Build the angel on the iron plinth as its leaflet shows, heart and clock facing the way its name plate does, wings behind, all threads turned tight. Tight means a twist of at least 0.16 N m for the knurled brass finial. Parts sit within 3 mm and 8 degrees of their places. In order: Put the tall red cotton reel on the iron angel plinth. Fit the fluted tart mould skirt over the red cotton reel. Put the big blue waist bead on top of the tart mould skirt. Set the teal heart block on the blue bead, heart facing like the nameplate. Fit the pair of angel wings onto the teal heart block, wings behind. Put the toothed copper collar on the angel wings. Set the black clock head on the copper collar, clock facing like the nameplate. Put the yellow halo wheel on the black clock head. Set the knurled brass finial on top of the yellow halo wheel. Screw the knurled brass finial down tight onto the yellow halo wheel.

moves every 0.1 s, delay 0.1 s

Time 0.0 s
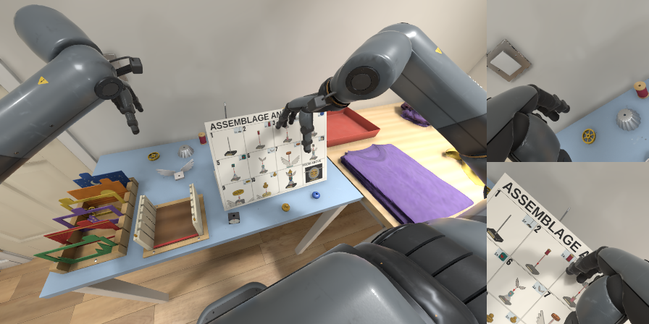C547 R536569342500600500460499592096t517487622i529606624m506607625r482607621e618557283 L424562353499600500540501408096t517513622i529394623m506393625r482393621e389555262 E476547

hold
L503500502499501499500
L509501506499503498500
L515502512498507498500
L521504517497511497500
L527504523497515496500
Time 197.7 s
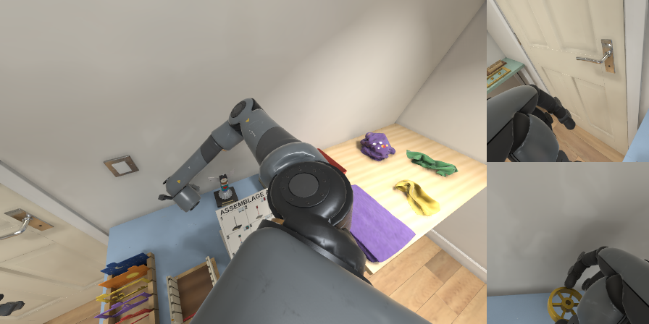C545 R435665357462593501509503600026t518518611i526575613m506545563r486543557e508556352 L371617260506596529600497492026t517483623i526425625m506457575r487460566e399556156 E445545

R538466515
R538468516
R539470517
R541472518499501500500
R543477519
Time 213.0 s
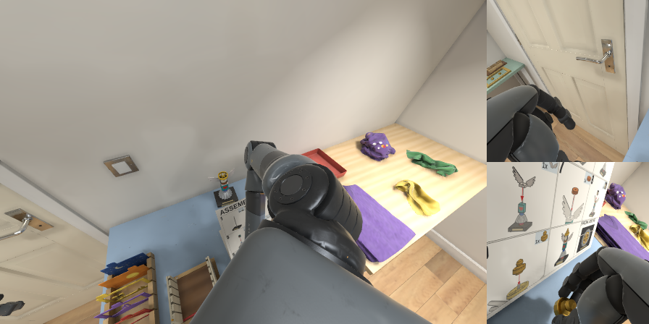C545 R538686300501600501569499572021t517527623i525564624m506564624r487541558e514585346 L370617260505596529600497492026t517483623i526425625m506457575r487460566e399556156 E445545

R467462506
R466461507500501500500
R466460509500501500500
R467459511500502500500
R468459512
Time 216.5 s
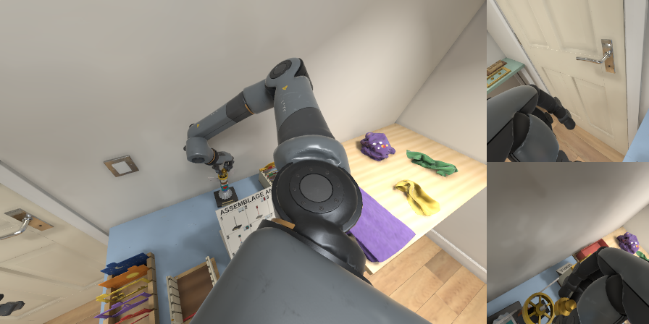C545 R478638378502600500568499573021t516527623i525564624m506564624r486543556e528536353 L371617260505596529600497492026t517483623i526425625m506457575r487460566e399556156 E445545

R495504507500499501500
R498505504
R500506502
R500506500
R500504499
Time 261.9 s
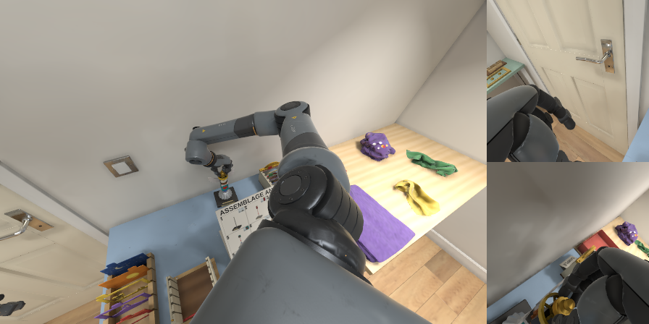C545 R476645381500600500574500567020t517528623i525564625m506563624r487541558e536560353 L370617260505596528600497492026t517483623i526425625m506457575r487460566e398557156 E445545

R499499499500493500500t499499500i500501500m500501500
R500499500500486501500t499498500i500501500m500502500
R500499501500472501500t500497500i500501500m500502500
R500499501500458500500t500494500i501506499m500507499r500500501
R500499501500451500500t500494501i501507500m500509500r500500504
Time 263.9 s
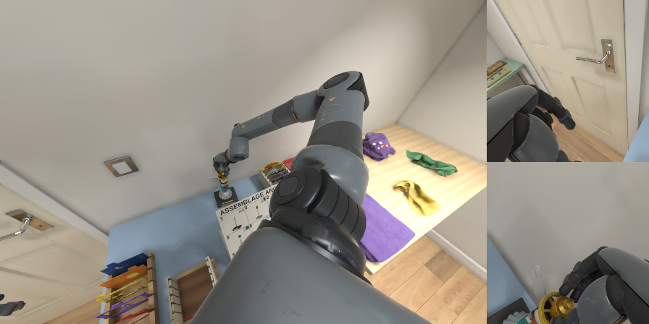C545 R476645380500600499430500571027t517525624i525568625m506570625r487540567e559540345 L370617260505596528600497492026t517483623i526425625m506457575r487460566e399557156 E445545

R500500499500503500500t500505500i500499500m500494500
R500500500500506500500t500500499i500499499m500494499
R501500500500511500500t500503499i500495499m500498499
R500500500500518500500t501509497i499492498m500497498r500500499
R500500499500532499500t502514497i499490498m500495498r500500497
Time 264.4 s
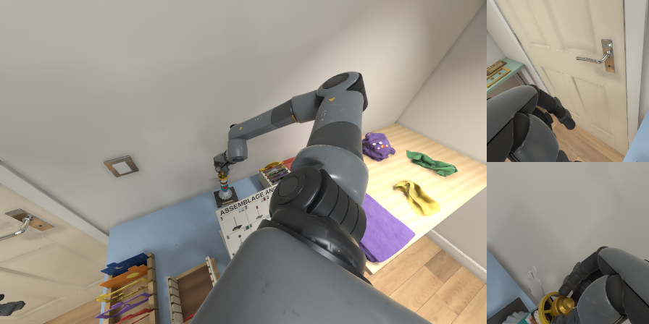C545 R476645380499600499440500580022t516527624i525566625m506564625r487540567e558540345 L371617260505596528600497492026t517483623i526425625m506457575r487460566e399557156 E445545

R500500500500543499500t502515497m500494498
R500499500501547500500t502516496i499490497r500500497
R500499500501548500500t503517495i499489497m500493497r500500497
R499500500500549500500r500500497
R499500500500548500500r500500497
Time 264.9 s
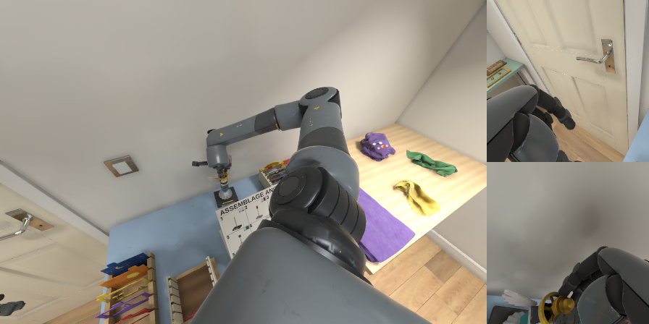C545 R476645381499600500516501599019t516528624i525565625m506563624r487540562e551550350 L371617260505596528600497492026t517483623i526425625m506457575r487460566e399557156 E445545

R499499500500548499500r500500497
R499499500500541499500
R499499500500523499500r500501498
R500499499500507500500
hold
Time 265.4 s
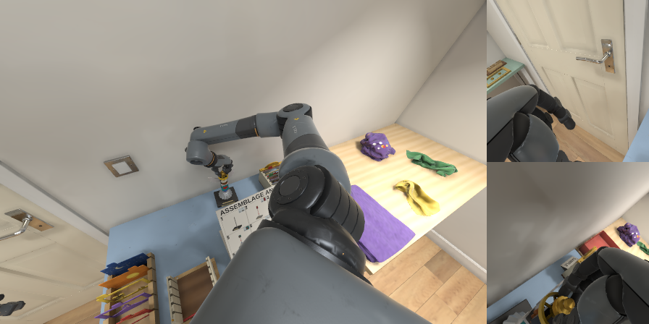C545 R476645381499600500574500568019t516529624i525565625m506563624r487541558e538561352 L371617260506596528600497492026t517483623i526425625m506457575r487460566e399557156 E445545

R500499500r500501499
Rt502511497i499493498m500496498
R500499500500499499500t500503500i500498500m500499500
R500499500500498499500t500499500i500501500m500501500r500499501
R500499500500493499500t500499500i500501500m500501500
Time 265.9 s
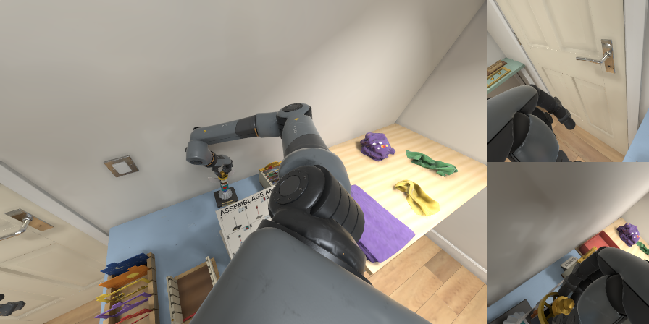C545 R476645381500600500573500568021t516527624i525566626m506564625r487542557e538561353 L371617260505596528600497492026t517483623i526425625m506457575r487460566e399557156 E445545

R500499500500484500500t500498500i500502500m500502500
R500499501500469500500t500498500i500502500m500503500
R501499501500456500500t500494500i501507500m500507500r500500502
R501499500500451500500t500493499i501507499m500509499r500499505
R501499500499450500500i500505499m500506499r500499506
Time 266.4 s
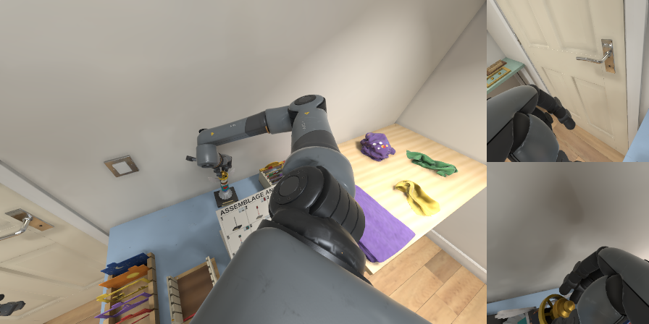C545 R476644381500600501528499596032t516522624i526572626m506570625r487541559e545555352 L371617260506596529600497492026t517483623i526425625m506457575r487460566e399557156 E445545

R501500501499450501500t501498500m500502500r500500505
R500501501499452501500r500500504
R500501500500457501500i500499500
R500502500499461500500
R500501501499471501500
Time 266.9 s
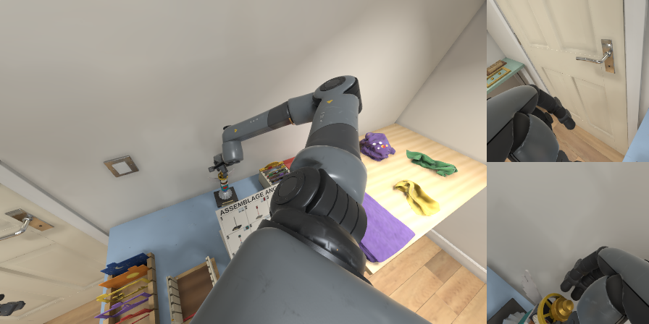C545 R476645381500600500445500584038t517519624i526574625m506574624r487540566e557543346 L370617260506596529600497492026t517483623i526425625m506457575r487460566e399557156 E445545

R500499502500485501500
hold
hold
R499500500
Rt500505500i500495500m500495500
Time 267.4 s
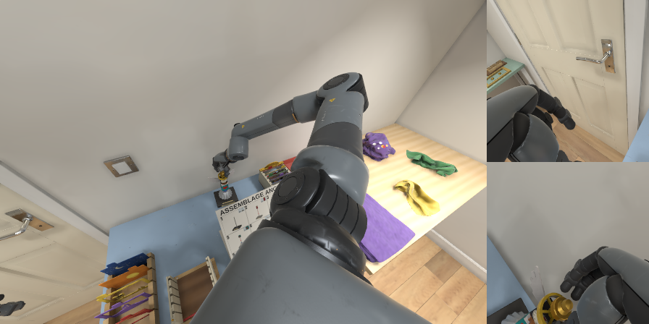C545 R476645381500600500429500571038t517519624i526574625m506574624r487540566e559541345 L370617260505596528600497492026t517483623i526425625m506457575r487460566e399557156 E445545

R501500498500501501500
R501500497t500505500i500495500m500495500
R501500498500501500500t500505500i500495500m500495500
R500500499500502500500t500504500i500495500m500495500
R500500500500504500500t500504500i500495500m500495500
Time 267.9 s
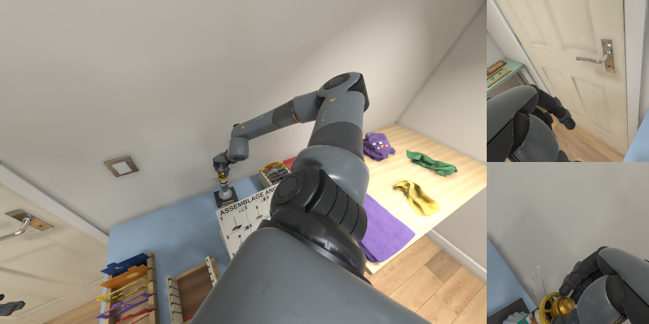C545 R476645380500600500431500572024t517526624i525567625m506567625r487540566e559541345 L370617260505596529600497492026t517483623i526425625m506457575r487460566e398557156 E445545

R500500500500507500500t500499500i500501500m500495500
R501500500500511500500t500503499i500498499m500499499
R501501500500521499500t501510498i500495499m500497499r500500499
R500501500500535499500t501513497i499493499m500496498r500500497
R500500500500544500500i499493498m500495498
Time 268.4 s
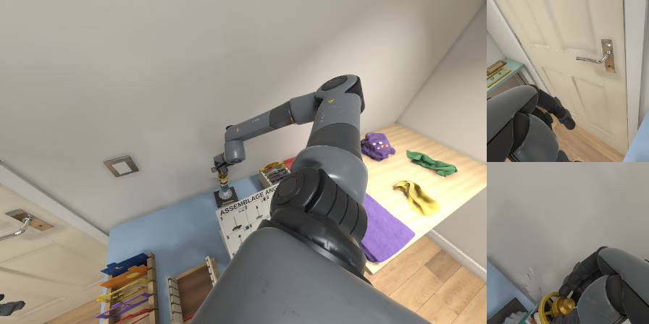C545 R476645381500600500452500588021t516527624i525566625m506564624r487540566e558542346 L370617260505596528600497492026t517483623i526425625m506457575r487460566e398557156 E445545

R499499500501547500500t503513497i499492498m500495498r500500497
R499500500501548500500t503514496i499491497r500500497
R499499500500549500500t503515496m500495498r500500497
R499499500500548500500r500500497
R499499500500548500500r500500497
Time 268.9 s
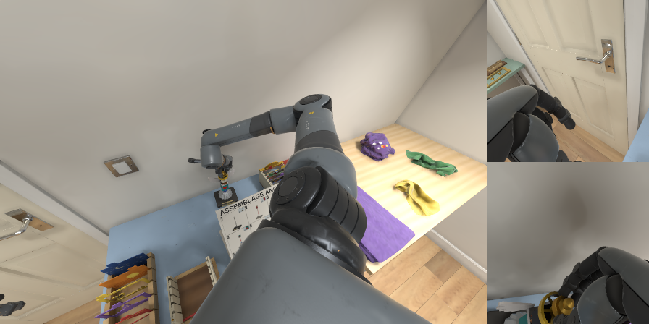C545 R476645381499600500537501593019t516528623i525565625m506563624r487540561e548554351 L371617260505596528600497492026t517483623i526425625m506457575r487460566e399557156 E445545

R499499500500539499500
R499499500500521499500
Rt504515496r500501499
hold
Rt504513497i499492498m500496499r500501499
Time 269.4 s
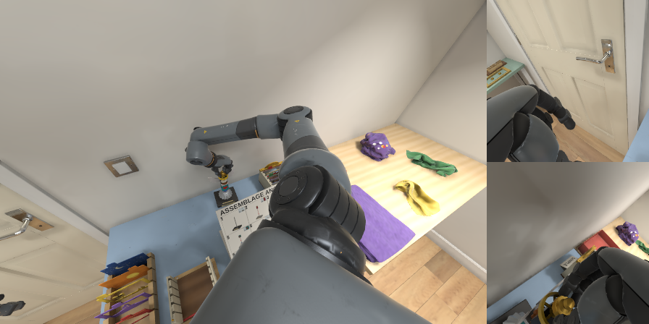C545 R476645381499600501574500567019t516528623i525565625m506563624r487541558e538563352 L371617260505596528600497492026t517483623i526425625m506457575r487460566e399557156 E445545

Rt502507498i500495499m500498499
R499499500499499500500t500501500i500499500m500499500r500499500
R499499500499496499500t499499500i500501500m500501500r500499501
R500499500500492499500t499499500i500501500m500502500
R500499501500482500500t500498500i500502500
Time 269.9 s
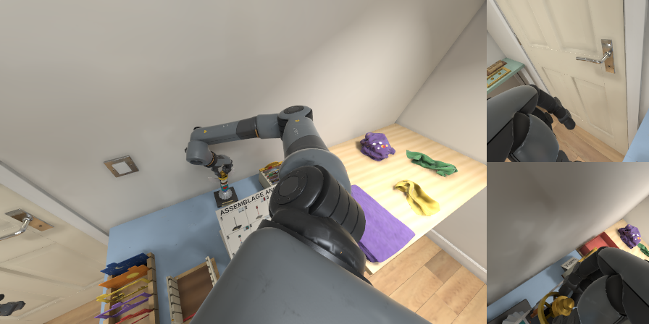C545 R476645381500600500571500571023t516526624i525567625m506564625r487540558e538563352 L370617260505596528600497492026t517483623i526425625m506457575r487460566e399557156 E445545

R500499501500466501500t500498500i500502500m500502500
R501499501500454500500t501493500i501507500m500509500r500500503
R501499500499451500500i501506500r500500505
R501500500499450500500m500506500r500500506
R500500501500450501500t501499500r500500505
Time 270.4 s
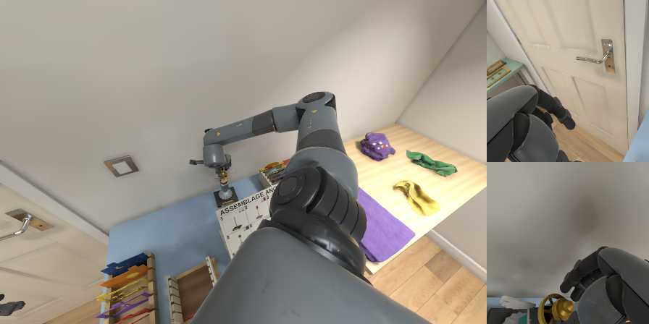C545 R476644381500600499507500600037t516520624i526574625m506573625r487540562e549553350 L370617260506596529600497492026t517483623i526425625m506457575r487460566e398557156 E445545

R500501501500452501500
R500501500499457500500r500500502
R500501500499461500500
R501501501500474501500
R500500502500490501500
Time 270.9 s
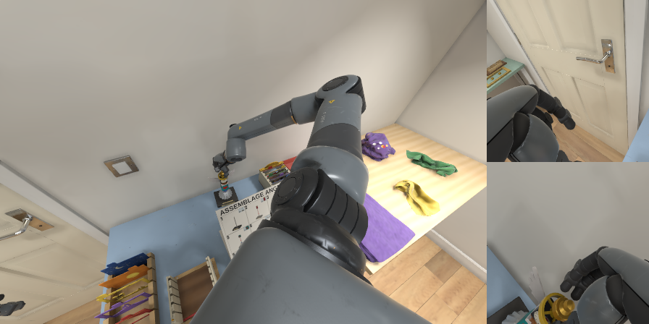C545 R476645381501600500433501574038t517519624i526574625m506574625r487540567e558542346 L370617260506596529600497492026t517483623i526425625m506457575r487460566e399557156 E445545

R500500501
hold
Rt500501500i500497500m500499500
R501500499t500505500i499493500m500495500
R503500497
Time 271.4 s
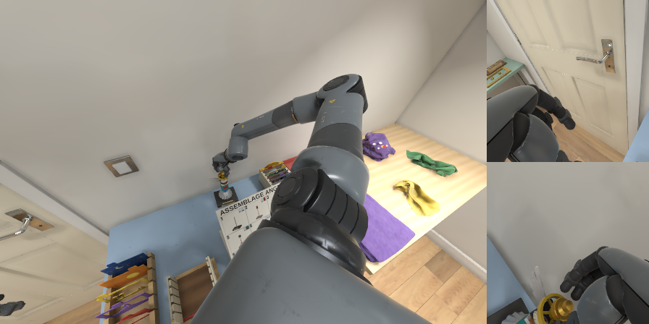C545 R476645381501600500430500571037t517520624i526573625m506574625r487540567e559542345 L371617260506596529600497492026t517483623i526425625m506457575r487460566e399557156 E445545

R502500497500501500500t500505500i499493500m500495500
Rt500504500i499493500m500495500
R500500499500502500500t500504500i500498499m500495500
R500500500500504500500t500504500i500499499m500495500
R500500499500508500500t500499500m500495500
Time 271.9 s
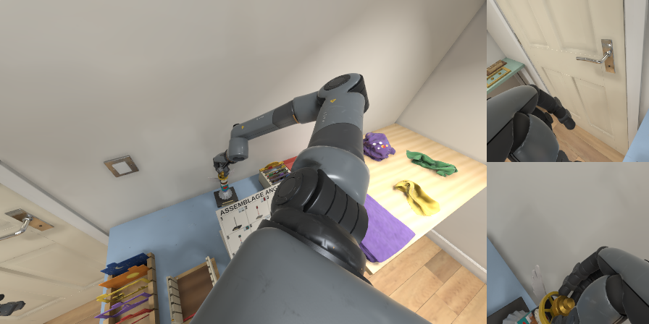C545 R476645380501600500432500573023t517527624i525567625m506565625r487540567e559541345 L371617260506596528600497492026t517483623i526425625m506457575r487460566e399557156 E445545

R500500500500513500500t500504499i499494499m500499499
R500500500500525500500t501510497i499491498m500497498r500500497
R500500499500538500500t501514496i499490498m500495497
R500500500501546500500r500500497
R500499500501548500500t502514496i499490497m500494497r500500497
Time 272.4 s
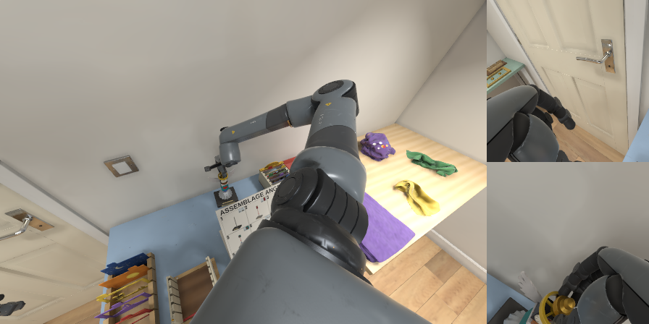C545 R476645380500600499471501596020t516528623i525565625m506564624r487540564e557545347 L371617260505596528600497492026t517483623i526425625m506457575r487460566e399557156 E445545

R500499500500549500500t503514496m500494498r500500497
R499499500500548500500r500500497
R499499500500548499500r500500497
R499499500500547499500m500495498
R499499499500534499500r500501498
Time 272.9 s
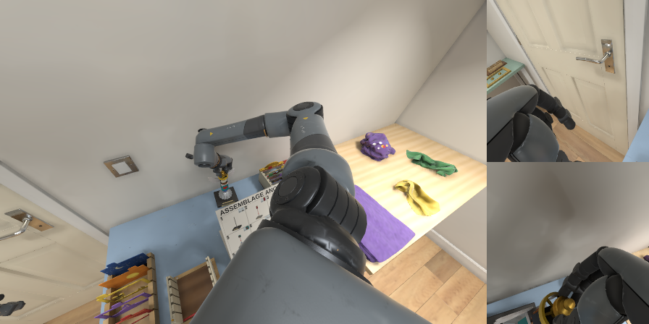C545 R476645381499600500557501582019t516528623i525564625m506563624r487540559e544560351 L370617260505596528600497492026t517483623i526425625m506457575r487460566e399557156 E445545

R499499499500515500500
hold
Rr500501499
Rt503513497i499491498m500495498
R500499500500499499500t501506499i500496499m500498499
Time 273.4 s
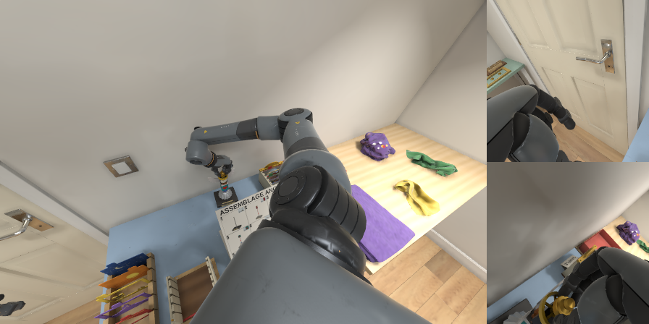C545 R476645381499600500574501567019t516528623i525565625m506563624r487542558e538564352 L370617260505596528600497492026t517483623i526425625m506457575r487460566e398557156 E445545

Rt499500500i500500499m500501500r500499501
R500499500500495499500t500499500i500501500
R500499500500490499500t500499500i500502500m500502500
R500499500500477500500t500498500i500502500m500502500
R500499501500461500500t500496500i500503500m500504500
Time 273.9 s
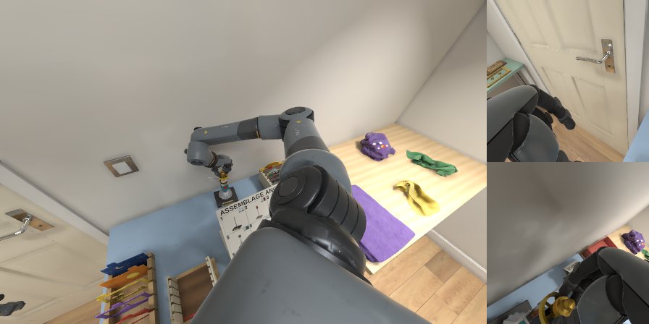C545 R476645381500600500565500576024t516526623i525567625m506566624r487541558e539563352 L371617260506596528600497492026t517483623i526425625m506457575r487460566e399557156 E445545

R501499501500452500500t501493500i501507500m500508500r500500504
R501499500499450501500r500499506
R501500500499450501500t501497500m500504500r500499506
R501500501500451501500i500501500r500500504
R500500501500454500500
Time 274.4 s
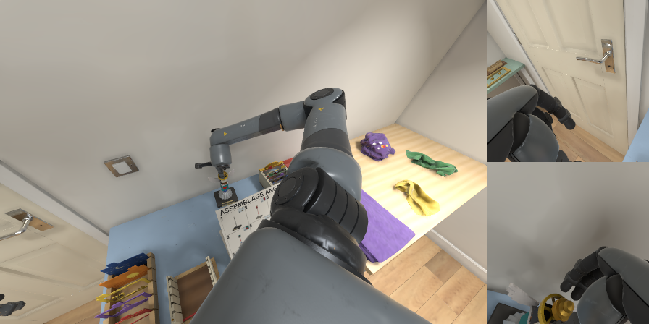C545 R476645381500600500482500598038t517520623i526574625m506574624r487540564e553550349 L370617260506596529600497492026t517483623i526425625m506457575r487460566e398557156 E445545

R500501500499458500500r500500502
R500502501499464501500
R500500502500478501500
hold
hold
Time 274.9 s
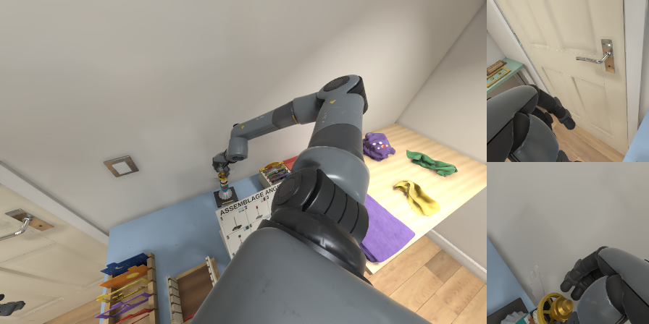C545 R476645381501600501429500571038t517519623i526574625m506574624r487540567e559542345 L370617260505596529600497492026t517483623i526425625m506457575r487460566e398557156 E445545

hold
R500500499t500505500i499494500m500495500
R502500497
R502500497500501500500i499494500m500495500
R501500498500502500500t500503500i499494500m500495500
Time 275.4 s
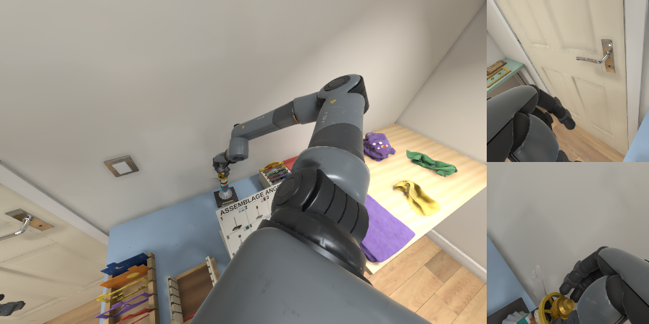C545 R476645380500600500430500571029t517524623i526569625m506570624r487540567e560542345 L371617260505596528600497492026t517483623i526425625m506457575r487460566e399557156 E445545

R500500499500503500500t500503500i499494500m500495500
R500500500500503500500t500503500i500499499m500495500
R501500500500507500500t500504500i500500499m500495500
R501500500500512500500t500499500i500497499m500499500
R500500500500522500500t500505499i499493499m500498499r500500499
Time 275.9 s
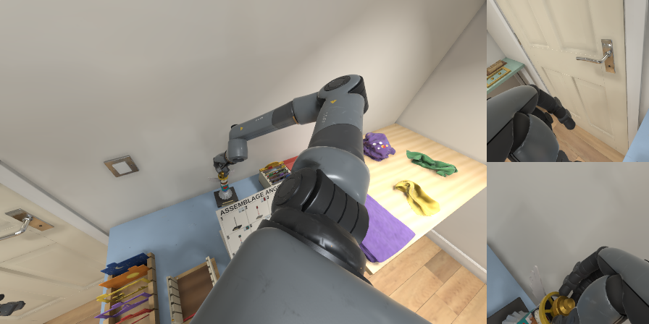C545 R476645380500600500437500577022t517527624i525567625m506564625r487540567e560542345 L371617260506596528600497492026t517483623i526425625m506457575r487460566e399557156 E445545

R500501500500536500500t501511497i499491498m500495497r500500497
R500500500500545500500t502515496i499490498m500493497
R500500500500548500500r500500497
R500500500500548500500t502514496r500500497
R500500499500548500500r500500497
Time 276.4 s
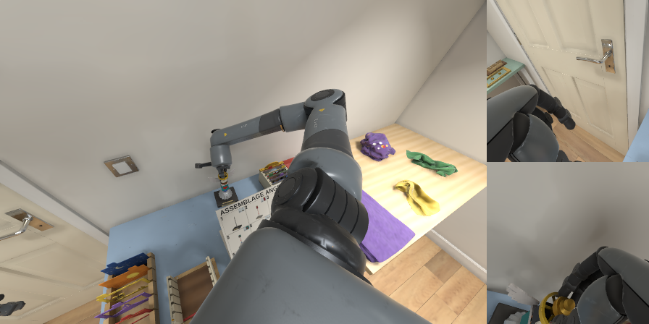C545 R476645381499600500504500600020t516527623i525564625m506563624r487540563e554551349 L371617260505596528600497492026t517483623i526425625m506457575r487460566e399557156 E445545

R500500499500548499500r500500497
R500500499500548499500i499490497r500500497
R499500499500537499500
R500500499500518499500r500501498
hold
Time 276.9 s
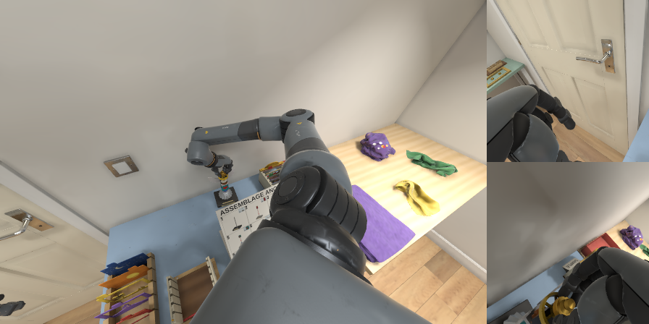C545 R476645381499600500573500568019t516528623i525564625m506563624r487540559e540565351 L371617260505596528600497492026t517483623i526425625m506457575r487460566e399557156 E445545

hold
R500500499500499500500t502511497i499493498m500495498r500501499
R500500499500498500500t500504499i500498499m500498499r500500499
R500499499500493500500t500499500i500501500m500501500r500499501
R500499499500487500500t500499500i500501500m500501500r500499501
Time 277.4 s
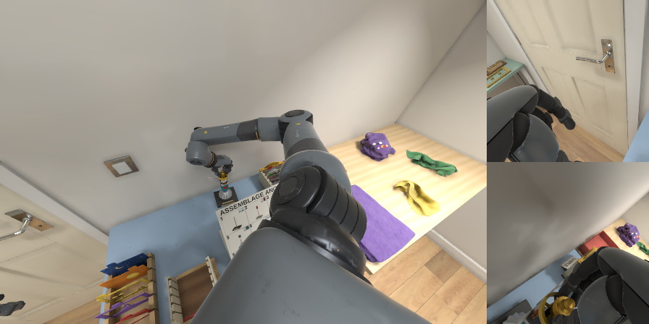C545 R476645381500600500572500569021t516527623i525565625m506564624r487541557e539565352 L371617260505596528600497492026t517483623i526425625m506457575r487460566e399557156 E445545

R500499500500472500500t500498500i500501500m500502500
R500499501499458500500t500497500i500502500m500502500
R501498502499451500500t500494500i501507500m500507500r500500501
R501498502500450501500t500493501i501508500m500509500r500500505
R500500501500450501500t500496501i501505500m500507500r500499506
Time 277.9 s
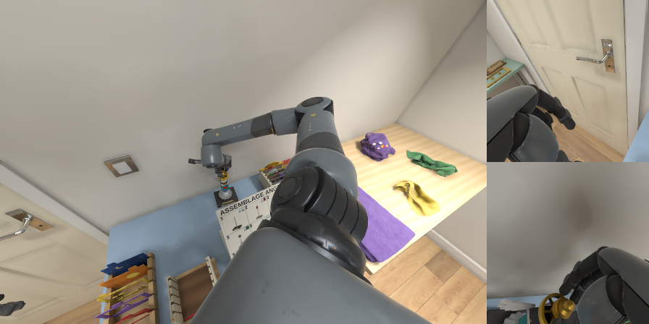C545 R476645381500600500514500599031t516522623i526571625m506569625r487540559e549556350 L370617260506596529600497492026t517483623i526425625m506457575r487460566e399557156 E445545

R500501501500450501500t500499500m500503500r500500506
R500501500499456501500
R500500501499461500500
R500500501499468500500r500500501
R500500503500483501500r500500501
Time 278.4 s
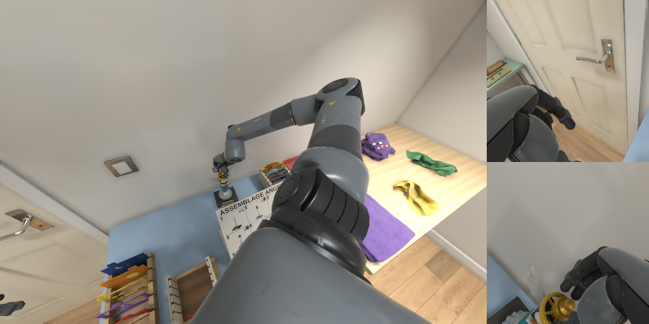C545 R476645381501600499437501578038t516520623i526574625m506574625r487540566e559543346 L370617260506596529600497492026t517483623i526425625m506457575r487460566e399557156 E445545

hold
R500500500500500501500
hold
hold
Rt500503500i499494499m500496500
R502499499t500504500m500495500
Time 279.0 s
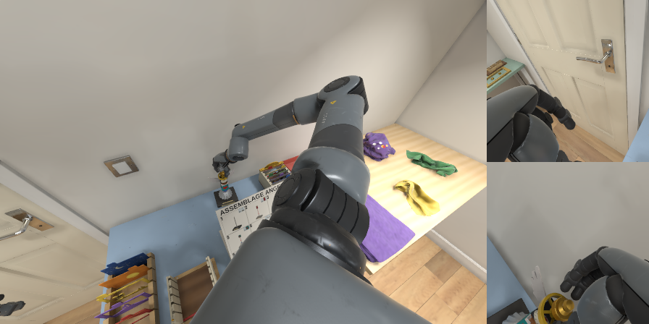C545 R476645381500600500430500571038t516520623i526574625m506574625r487540567e560542345 L370617260505596529600497492026t517483623i526425625m506457575r487460566e399557156 E445545

R502498498t500504500i499494500m500495500
R501499498500501500500t500503500i500496500m500495500
R500500498500502500500t500503500i500496500m500495500
R500500499500504500500t500503500m500495500
R501500500500506500500t500504500i500500499m500495500
